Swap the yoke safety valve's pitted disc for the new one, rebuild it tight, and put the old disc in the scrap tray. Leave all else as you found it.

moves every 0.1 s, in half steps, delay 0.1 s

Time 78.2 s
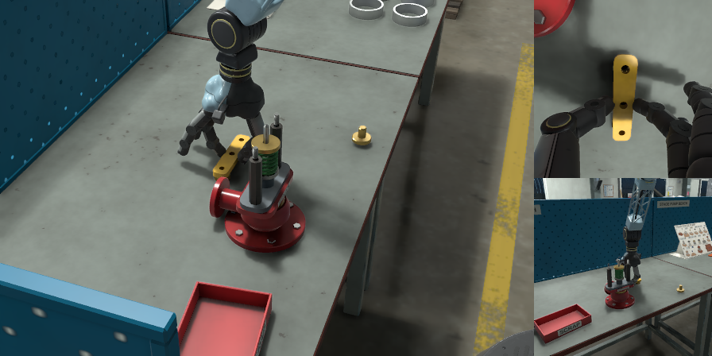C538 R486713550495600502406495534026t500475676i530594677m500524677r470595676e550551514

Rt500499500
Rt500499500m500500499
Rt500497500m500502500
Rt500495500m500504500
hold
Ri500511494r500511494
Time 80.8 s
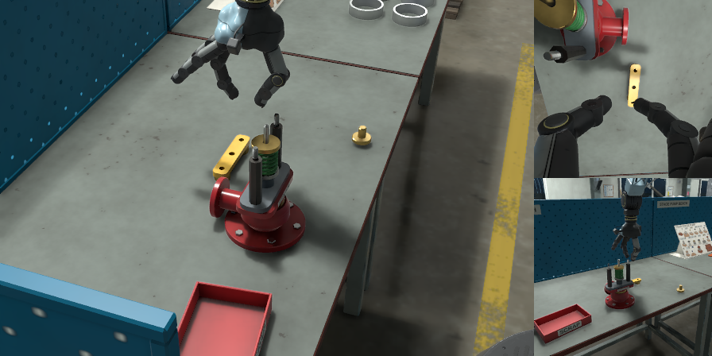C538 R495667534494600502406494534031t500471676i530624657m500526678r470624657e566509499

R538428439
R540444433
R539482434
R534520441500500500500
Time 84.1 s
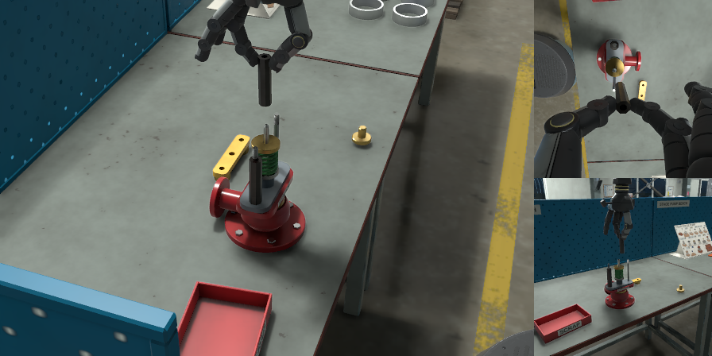C538 R497640506495600502406494534015t500480675i530595676m500518678r470595676e580492478

R433568446e444574471
R438574446e447576474
R441582449e448580476
R444586454e451582479
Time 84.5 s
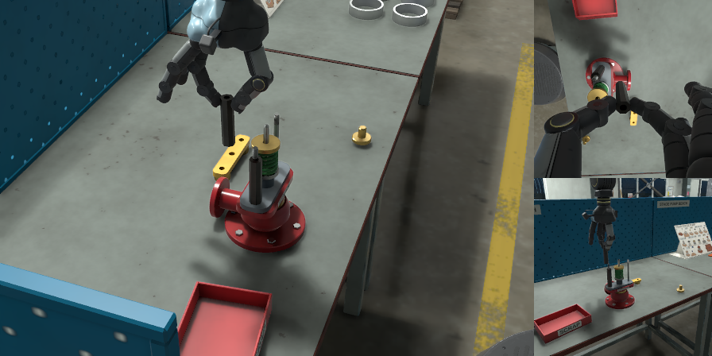C538 R484654495495600502406495534015t500480675i530595676m500518678r470595676e568509472

R451590462e453586483
R456594465e456588485
R464600468e458590489
R470604473e463588493
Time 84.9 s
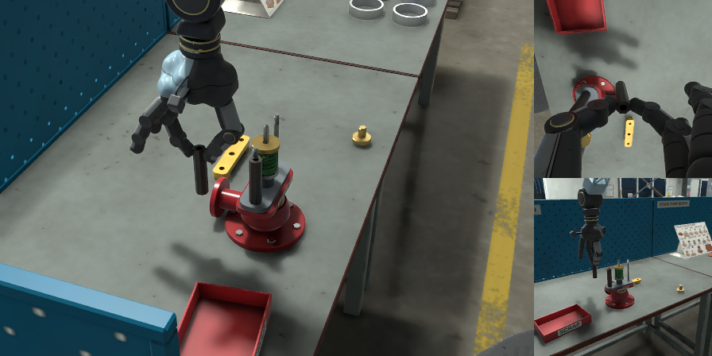C538 R474673486495600502406495534015t500480675i530595676m500518678r470595676e559527468

R479602482e469584495
R486596489
R492576497
R497552500
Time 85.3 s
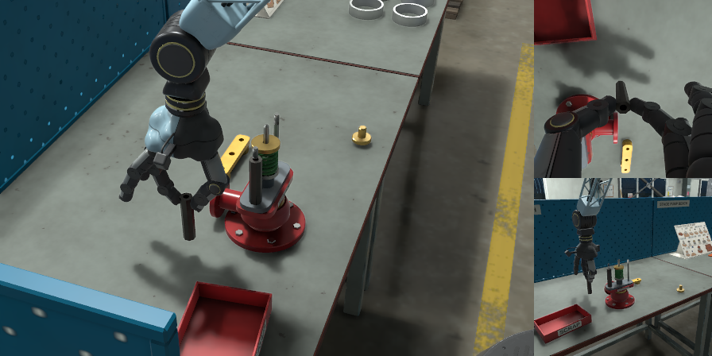C538 R470694483495600502406495534015t500480675i530595676m500518678r470595676e553544467

R500526503
R502514501
hold
hold
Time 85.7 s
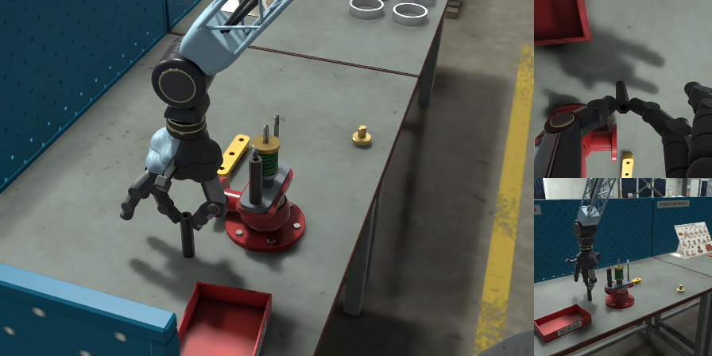C538 R469699483494600502406494534015t500480675i530595676m500518678r470595676e553547468

hold
Rt500507498m500489496
Rt500502499m500496499
Rt500499500m500501500
R500500500
Rt500499500m500501500
R500496500t500499500m500501500
R502478501t500497500m500503500
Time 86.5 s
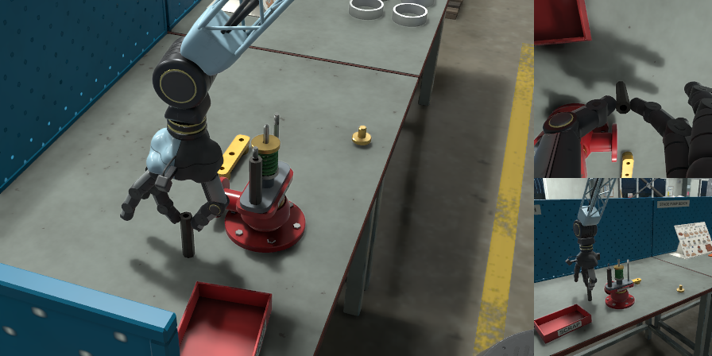C538 R469699483494600502406494534019t500478676i530595676m500520678r470595676e553546468

R502454501t500498500i500502499m500502500r500502499
R508424503t500495500i500505497m500504500r500505497
R515402503i500517491m500505500r500517491
R524388505t500496500i500519489r500520488
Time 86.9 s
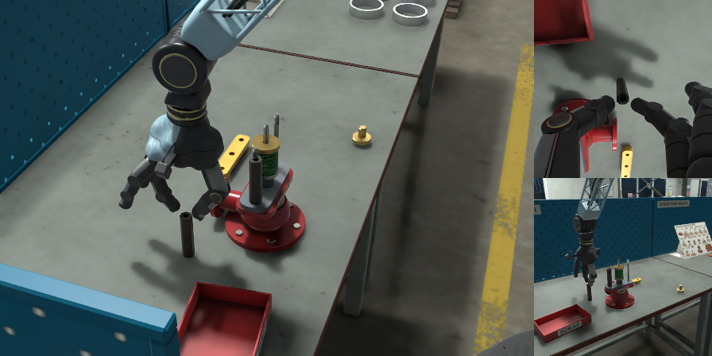C538 R470688483494600502406494534025t500475676i530598675m500523678r470598674e556534468

R532388507i500518488r500517490
R544394510i500512491r500513491e546406494
R557402514t500499500i500510492r500510493e551408495
R570416517i500507494r500507494
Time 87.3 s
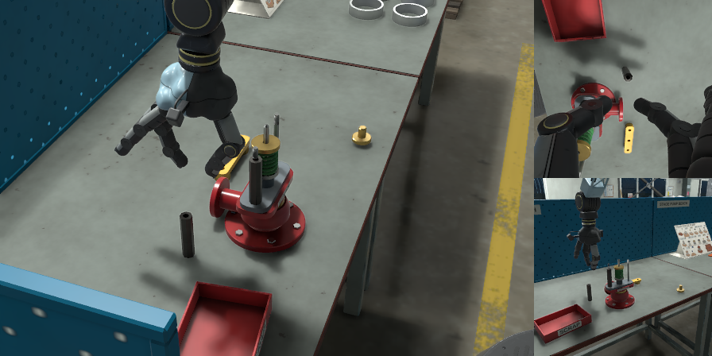C538 R478666485493600502406493534031t500472676i530619662m500526678r470619662e566514467

R580434519500500497500
R582476521i500502498r500502498
R573522519r500504496
R549566511
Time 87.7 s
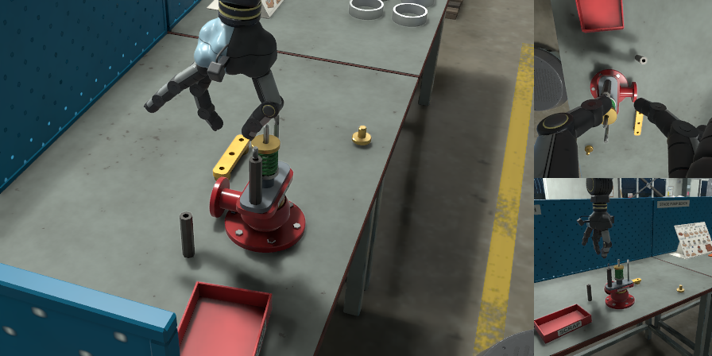C538 R494656488494600502406493534032t500471676i530624657m500526678r470621660e574501470

R522586507
R508578503r500503497
R503556500t500501500m500498500
R500528500t500505500m500495500
